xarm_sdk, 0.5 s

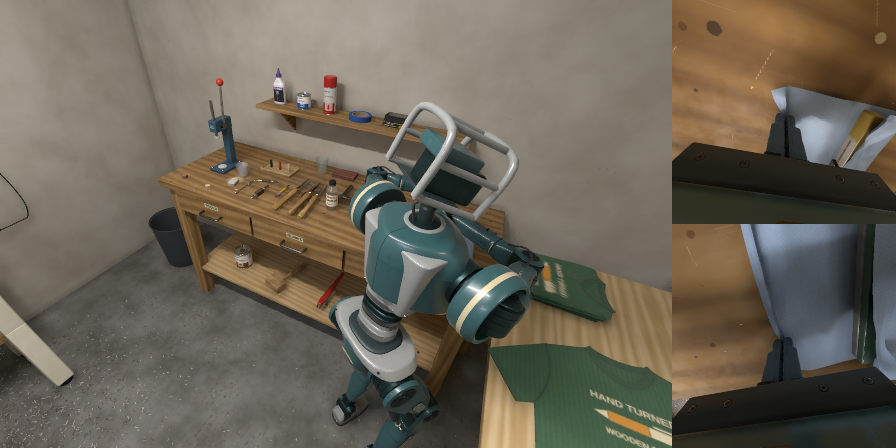R 330 165 13, 0 0 -100, 62 -79 0, 2. L 460 267 13, 0 0 -100, 62 -79 0, 2. Base. Camera -484 -427 836, 42 69 -59, 87 -49 5
right.set_servo_cartesian([329.5, 165.0, 13.1, 179.8, 0.0, 38.2])
right.set_gripper_position(15)
left.set_servo_cartesian([460.0, 266.7, 13.1, 179.9, 0.1, 38.1])
left.set_gripper_position(16)
base.move(0.0, 0.0, 0.0)

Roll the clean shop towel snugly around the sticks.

right.set_servo_cartesian([333.3, 160.4, 19.1, 179.4, 0.3, 38.1])
right.set_gripper_position(0)
left.set_servo_cartesian([462.8, 263.3, 19.1, 180.0, 0.3, 38.1])
left.set_gripper_position(40)
base.move(0.1, 0.1, 0.0)
